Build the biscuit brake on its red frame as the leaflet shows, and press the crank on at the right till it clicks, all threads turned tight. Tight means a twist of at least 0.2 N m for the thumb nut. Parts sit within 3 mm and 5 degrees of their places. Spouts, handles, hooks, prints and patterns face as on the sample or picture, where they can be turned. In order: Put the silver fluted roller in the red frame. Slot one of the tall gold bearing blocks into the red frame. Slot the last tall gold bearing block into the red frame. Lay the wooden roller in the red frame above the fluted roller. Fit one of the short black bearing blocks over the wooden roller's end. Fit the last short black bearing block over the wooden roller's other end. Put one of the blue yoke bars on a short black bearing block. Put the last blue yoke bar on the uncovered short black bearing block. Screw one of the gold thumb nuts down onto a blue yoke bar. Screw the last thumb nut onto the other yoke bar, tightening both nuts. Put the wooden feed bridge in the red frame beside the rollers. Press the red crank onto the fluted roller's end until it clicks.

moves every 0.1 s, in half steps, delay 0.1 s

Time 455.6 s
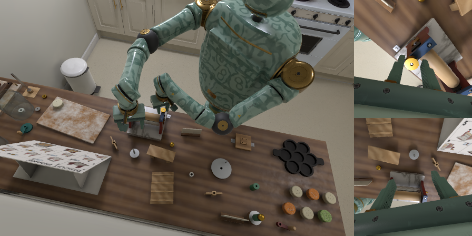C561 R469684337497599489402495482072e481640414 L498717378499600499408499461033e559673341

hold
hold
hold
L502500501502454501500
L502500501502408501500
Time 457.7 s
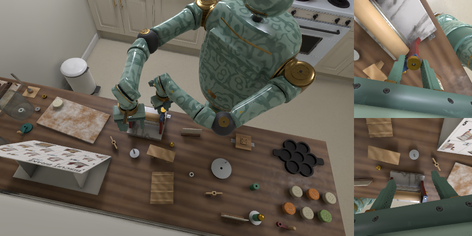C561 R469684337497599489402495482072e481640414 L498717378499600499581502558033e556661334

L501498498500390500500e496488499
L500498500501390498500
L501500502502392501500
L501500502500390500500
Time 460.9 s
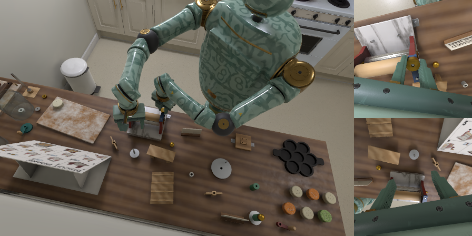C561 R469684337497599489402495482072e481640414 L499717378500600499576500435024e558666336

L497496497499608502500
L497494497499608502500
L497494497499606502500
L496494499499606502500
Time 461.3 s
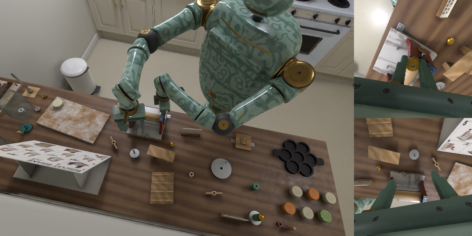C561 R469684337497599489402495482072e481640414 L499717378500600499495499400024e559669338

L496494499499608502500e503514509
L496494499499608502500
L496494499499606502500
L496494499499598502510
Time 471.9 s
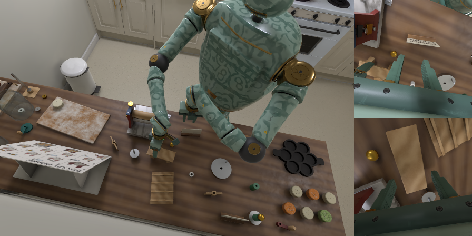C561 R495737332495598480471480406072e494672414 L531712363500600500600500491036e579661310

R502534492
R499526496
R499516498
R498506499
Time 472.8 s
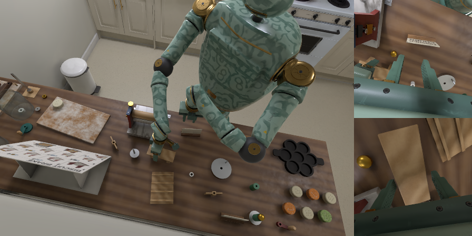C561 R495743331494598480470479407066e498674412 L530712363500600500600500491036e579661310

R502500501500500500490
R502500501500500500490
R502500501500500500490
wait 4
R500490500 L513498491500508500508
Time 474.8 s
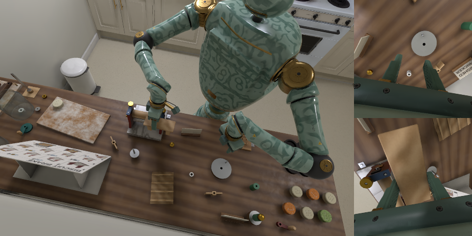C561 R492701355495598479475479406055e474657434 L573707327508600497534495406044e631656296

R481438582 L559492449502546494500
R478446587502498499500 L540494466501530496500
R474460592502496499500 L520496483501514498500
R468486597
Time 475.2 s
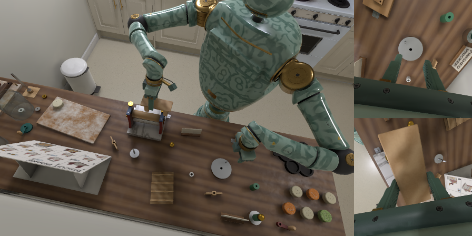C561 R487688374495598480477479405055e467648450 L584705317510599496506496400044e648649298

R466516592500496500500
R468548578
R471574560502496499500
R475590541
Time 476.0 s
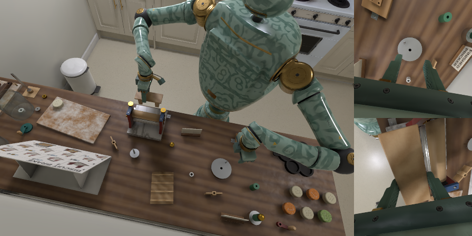C561 R476716396497598481482481404055e470659479 L585705317510599496506496400044e649649299

R499544498500498500500
R501518498
R501504498
hold
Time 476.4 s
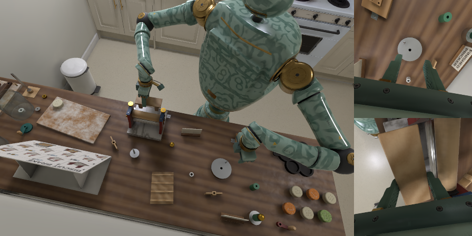C561 R475724396497598481483481403055e472664479 L585705317510599496506496400044e649649299

hold
R502504492498502501500
R505512485495504503500
R504520480
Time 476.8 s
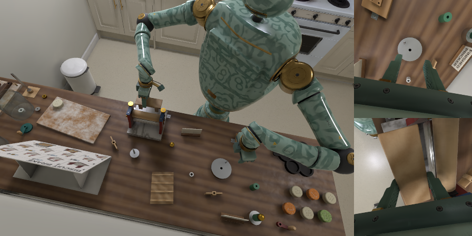C561 R475726394495598479482479404055e472665478 L585705317510599496506496400044e649649299

R504526480498502501500
R502522486498502501500
R500514492
R499506498
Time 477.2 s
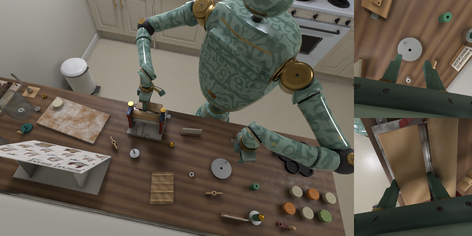C561 R476730391495597478481477404055e473668475 L585705317510599496506496400044e649649299

R500502500
hold
hold
R502504501
R501510502
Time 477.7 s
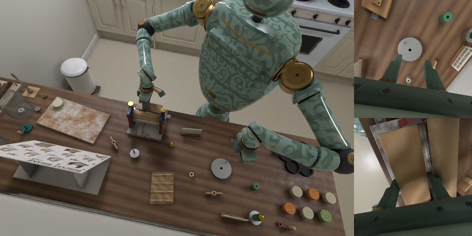C561 R476731391494597478481477405055e474669475 L585705317510599496506496400044e649649299

R501514502
R500512500
R500506500
hold
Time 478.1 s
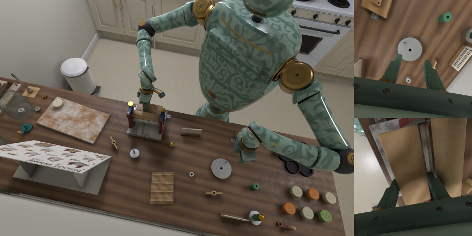C561 R476734391495597478481477404055e474670475 L585705317510599496506496400044e649649299

hold
hold
R500506500
R500514500
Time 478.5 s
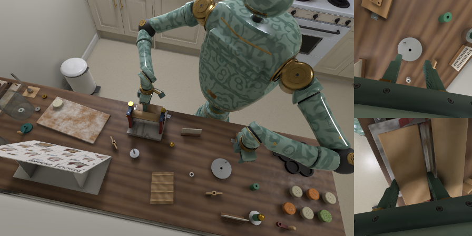C561 R476734391494597478481477405055e474670475 L585705317510599496506496400044e649649299

R502514501
R502512501
hold
R499502502
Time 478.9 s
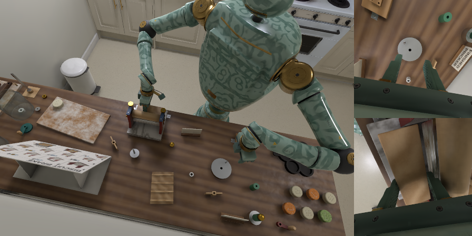C561 R476737391495597478481477405055e475671474 L585705317510599496506496400044e649649299

hold
L500500500
R499502502500502500510
R499502502500502500504
R500498500
hold
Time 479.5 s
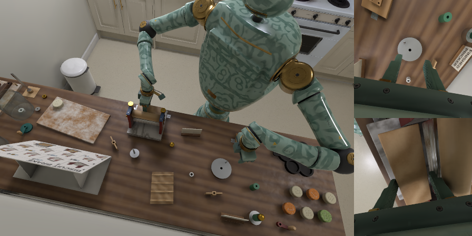C561 R476737391494597478480477405059e475672475 L585705317510599496506496400044e649649299

hold
hold
hold
hold
R501488502 L507494496500488500500
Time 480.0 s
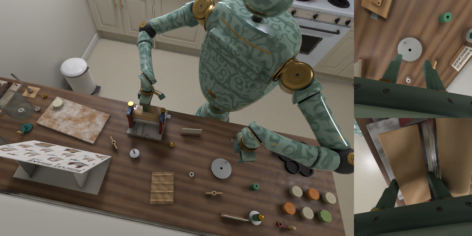C561 R476737391494597478480477405059e475672475 L585705317510599496506496400044e649649299

R502478507 L517486491498472499500
R507466519 L530476484494450500500
R512460531 L542468477491430502500
R514470531 L548462473491420503500
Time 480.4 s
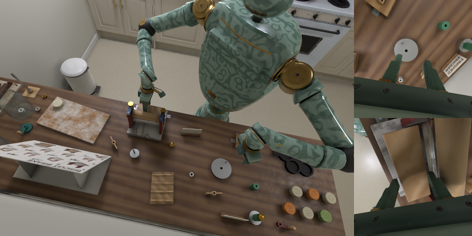C561 R477732394494597478480477405059e474668479 L589701314511599496534493406044e656642301

R510484522 L550460471491414503500
R505494510 L549462471491414502500
R501498502 L549462469491414502500
L548462466489414501500
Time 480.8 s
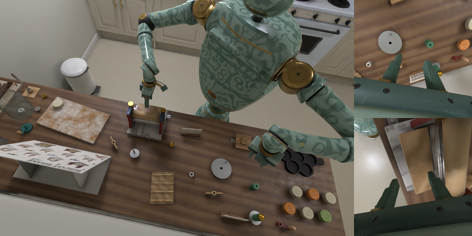C561 R478728398494597478480477405059e474666482 L600693308510599496584489446044e668632308

R502498501 L550464465489414501500
L550466465491412502500
L548468465491414502500
L548470460489414501500
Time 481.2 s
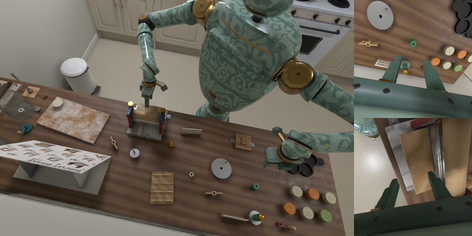C561 R478728398494597478480477405059e474666482 L610686301511599496599489503044e675625315

L548472458489414503500e526470537
L549476454489414503500e523474534
L549480454489414503500e515476527
L546488451491414502500e511478520
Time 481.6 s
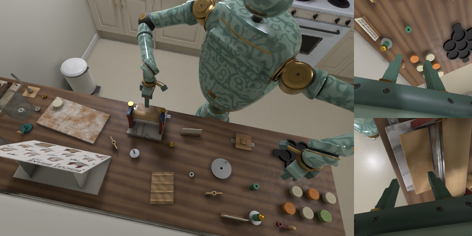C561 R478728398494597478480477405059e474666482 L621679292511599496577494564044e681618323

L543494446491412502500e503480511
L542504446489414501500e499486504
L538514445489414503500e498492499
L533526445489414503500e491498489
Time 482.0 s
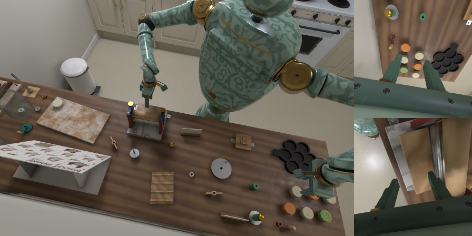C561 R478728398494597478480477405059e474666482 L631678281512599496520501598044e682614326

L528536448489414503500e488504484
L520544454487414502500e486510479
L513550458487414502500
L510554461489414503500
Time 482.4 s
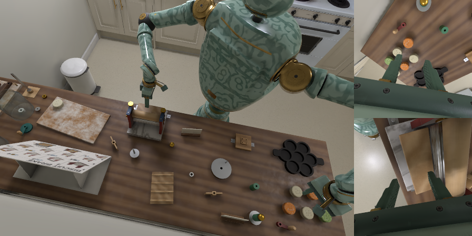C561 R478728398494597478480477405059e474666482 L638687268512599496448510585044e679615321

L509560465489414503500
L505564470489414503500
L502564473489414503500
L499564477489414503500
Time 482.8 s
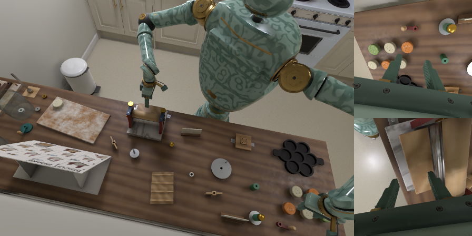C561 R478728398494597478480477405059e474666482 L640699261513599496410513542044e675619316

L498566479486414504500
L498566480486414504500
L497566482489414503500
L494566484489414503500
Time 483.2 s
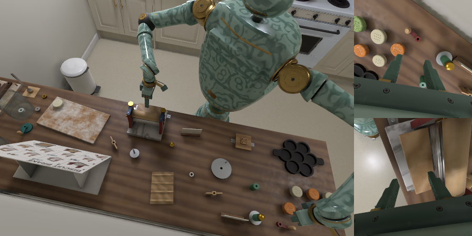C561 R478728398494597478480477405059e474666482 L640715256513599496406511468044e670629310

L494568486488414505500
L495564490488416505500
L498560493489422503500
L497544495491442502500
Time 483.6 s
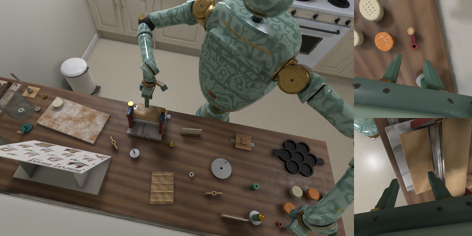C561 R478728398494597478480477405059e474666482 L639728253513599496438505421044e666637307

L499528498494464500500
L500512500496484501500
hold
L500498500500500500500
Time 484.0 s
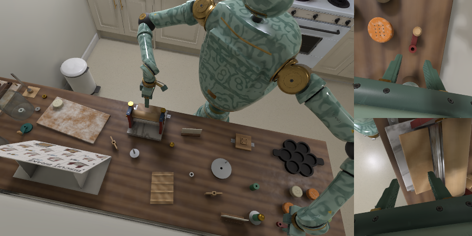C561 R478728398494597478480477405059e474666482 L638736252513599495465500406044e664642306

hold
hold
L504512501
L506528500
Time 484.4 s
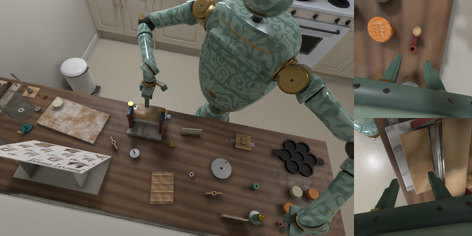C561 R478728398494597478480477405059e474666482 L638736252513599495465500406044e664642306

L511548499
L511562497
L509562498498498501500
L509550498e482528497
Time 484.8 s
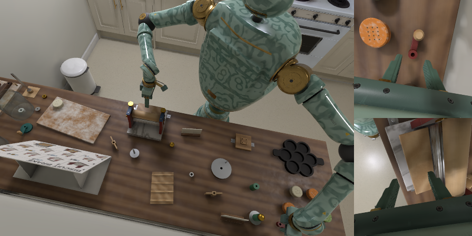C561 R478728398494597478480477405059e474666482 L641747252513599496466500406044e661650305

L506534500
L502520499
L502510501
L500502500
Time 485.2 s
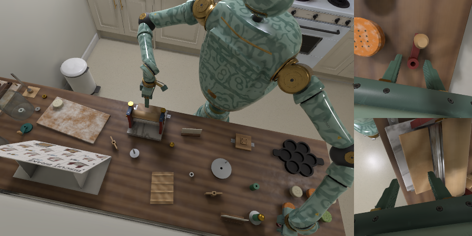C561 R478728398494597478480477405059e474666482 L642754251513599495466499406044e658653305

hold
hold
L500498500500500500460
L500498500500500500460
L500500500500500500468
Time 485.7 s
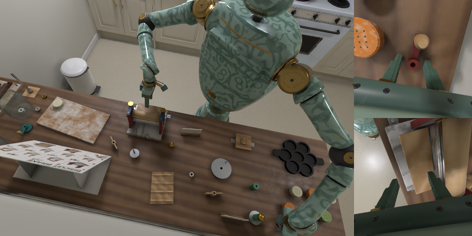C561 R478728398494597478480477405059e474666482 L642754251513599495466499406032e658653305

hold
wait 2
R501500502 L500490500
R502498507 L500476500
R507496512 L501454502502504499500
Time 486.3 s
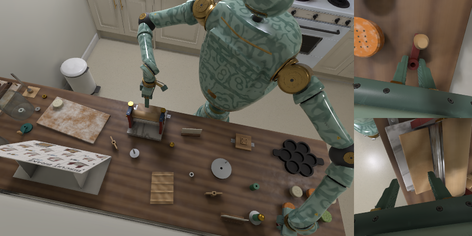C561 R478728398494597478480477405059e474666482 L642754251513599495466499406021e659653305

R510494516 L503436511506510495500
R509494517 L504428541515526486500
R511494518 L506426571524544476500
R514494517 L508432590531552474500
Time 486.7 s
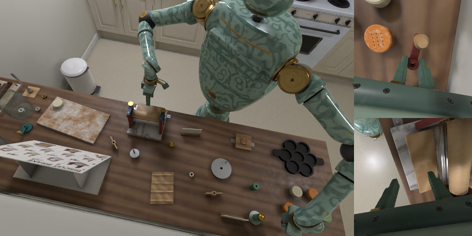C561 R480727401494597478480477405059e474665485 L642742255517598498457506410021e663644305

R514492517 L511442602537552474500
R515490513 L511448608541552475500
R515490511 L509450607542550477500
R516490509 L509450607546548480500
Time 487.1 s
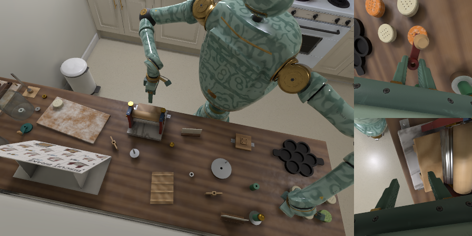C561 R484725404494597478480477405059e475663488 L644727279540591513428540443021e668634308

R516490509 L509450607548546481500
R517490507 L509448607549544483500
R517490507 L510444605553542485500
R517488507 L510442605557540486500
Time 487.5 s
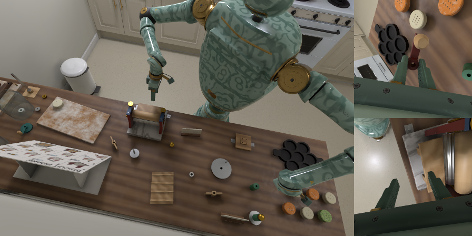C561 R487723406494597478480477405059e475662489 L645716302557578526422561487021e669631309

R517488505 L509442603556538488500
R517490505 L505440600555534490500
R517490505 L506444592553528491500
R511492503 L504458568542520494500
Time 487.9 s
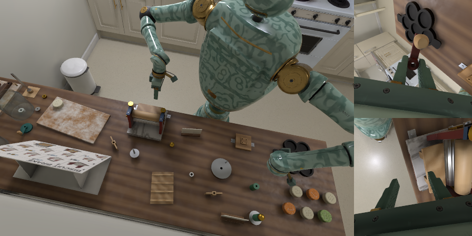C561 R491721408494597478480477405059e475662489 L646703324571560536430563534021e668632308

R508494502 L503474545528512496500
L502488521515506498500
hold
hold
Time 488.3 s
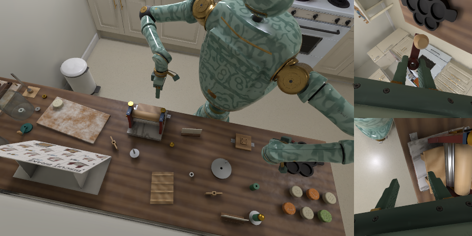C561 R492720408494597478480477405059e475662489 L647699332575552540434557550021e668633308

hold
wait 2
B502498498
B506494495
B510489491
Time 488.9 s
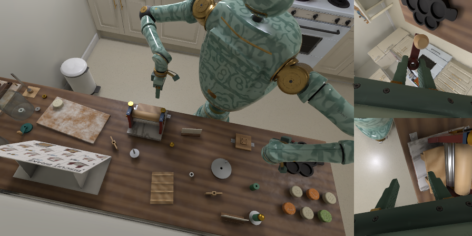C561 R492720408494597478480477405059e474662490 L646699332575552540434556550021e665634307

B514485487
B518482483
L499498502 B522478481
B525475478
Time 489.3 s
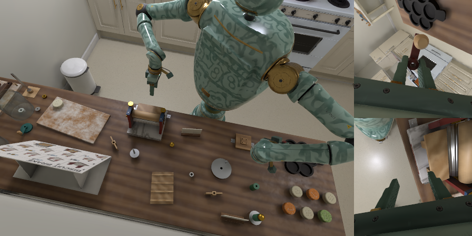C561 R483720413493597478477477405059e469662495 L634699331577552537436556553021e654634306

B527472475
B529469473
B531467472
B532466470
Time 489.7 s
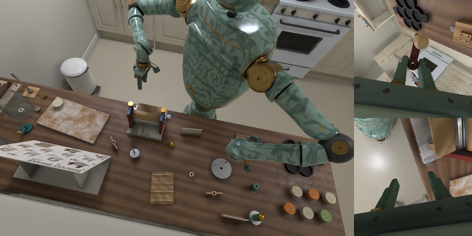C561 R466720423492597479470477407059e457662506 L611699330579552531440556557021e629633303

R500500500 B533465469
B533465470
B532466471
B531467471
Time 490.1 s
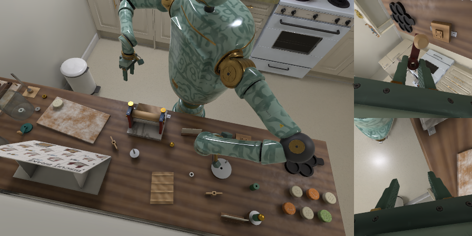C561 R445720437490597480461477411059e445662520 L581699331582552524446556563021e596633303

B530469472
B529471474
B526473476
B523476479
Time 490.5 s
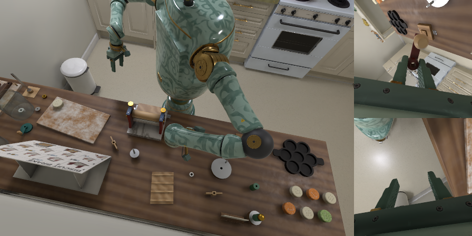C561 R428720451488597481454477414059e435662534 L554699334584552517452556567021e567633305

B520479482
B516483485
B512487489
B509492493
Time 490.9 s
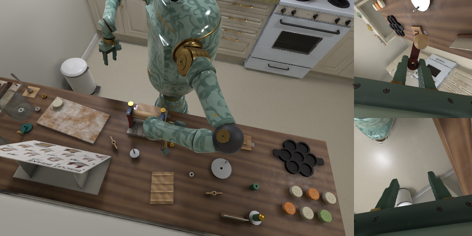C561 R417720462487597481449477417059e429662545 L536699338585552512456556570021e547633308

B505496496
hold
B503499498
B507498496
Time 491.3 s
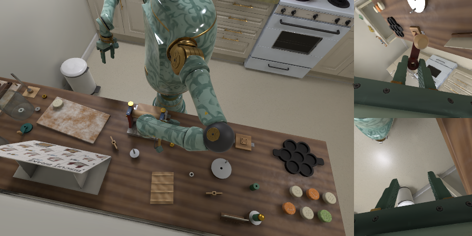C561 R414720465487597482448477418059e427662547 L531699339585552511457556570021e542633308

B510497493
B513496491
B517495489
B520495487
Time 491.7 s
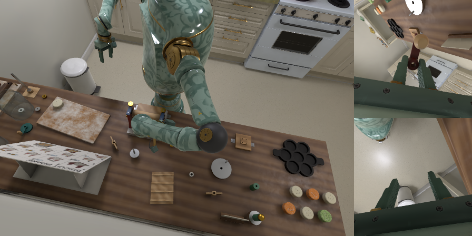C561 R410720466486597482446477419059e425662548 L525699338585552509458556571021e535633308

B522494486
B525493484
B527492482
B529492481
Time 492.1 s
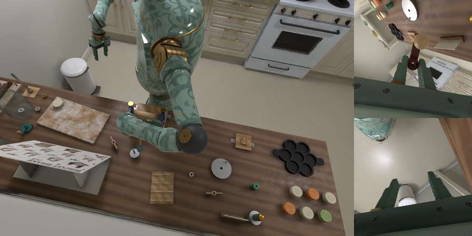C561 R400720471485597483442477422059e418662553 L508699337585552505462556573021e514633306

B531491480
B532490479
B533490479
B534490478
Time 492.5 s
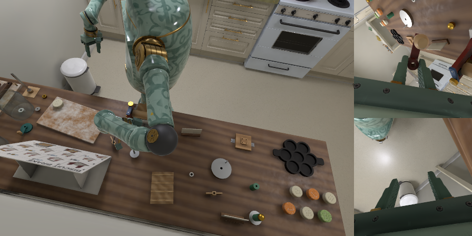C561 R388720477484597483437477426059e410662558 L487699337585552499466556575021e491633305

B534490477
B535490477
B535490478
B534490478
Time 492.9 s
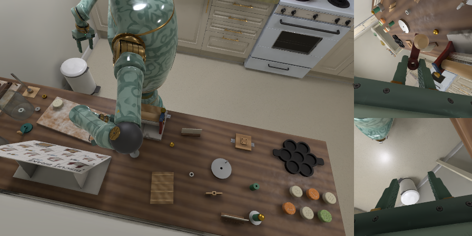C561 R374720485483597485432477430059e402662564 L464699338585552493472556578021e465633306

B533491478
B532491479
B530491480
B529491482
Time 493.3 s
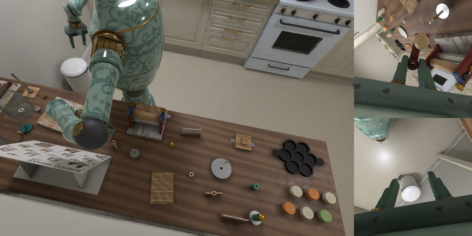C561 R362720493482597486428477435059e396662570 L442699340585552488477556579021e442633309

B527492483
B524493484
B521494486
B519495488
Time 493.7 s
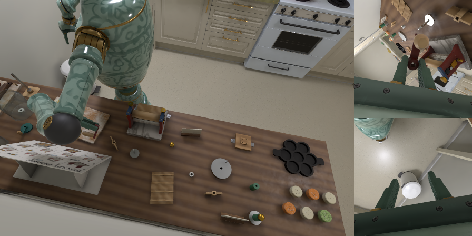C561 R354720499482597486425477438059e392662574 L426699343584552484480556580021e428633311

B516496490
B513497491
B509497493
B506498496
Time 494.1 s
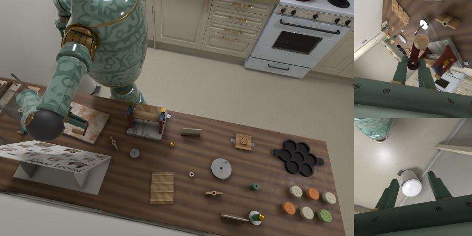C561 R348720504481597487423477441059e388662577 L416699345583552481483556581021e416633313

hold
hold
hold
hold
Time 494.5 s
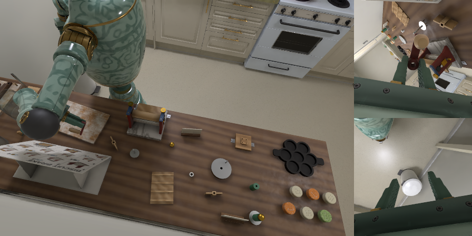C561 R347720505481597487422477441059e388662578 L414699346583552481484556581021e413633314

hold
L512504508503502497500
L526514516509504492500
L547526531515508486500
